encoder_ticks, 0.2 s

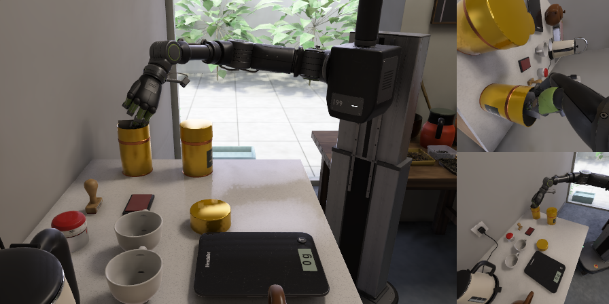R joints 102 55 83 63 -78 -52 -62, 660 -309 135, 40 -38 -83, 58 81 -8, 0, tips 17 39 114, 25 57 111, 8 54 114, -13 48 55, -26 46 51. Torso joints 780. Camera 1154 532 453, -65 -65 -39, -71 70 0
3210,2674,2998,2760,1156,1452,1348,0,17,39,114,25,57,111,8,54,114,-13,48,55,-26,46,51,780

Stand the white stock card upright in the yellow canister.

3210,2673,2998,2760,1156,1452,1348,9,17,34,114,25,64,113,9,62,115,-13,48,56,-26,46,52,780
